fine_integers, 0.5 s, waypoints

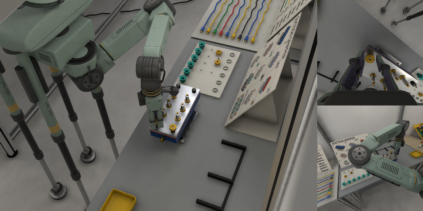R 549 -32 968, 0 -1 -100, -66 75 0, 32. Base. Camera 1073 -720 2029, -39 53 -75, 85 52 -8
54948,-3205,96780,11129,-29368,85,3232,0,0,0

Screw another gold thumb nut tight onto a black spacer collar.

54896,-3267,96770,16485,-26739,54,3235,-3,17,0
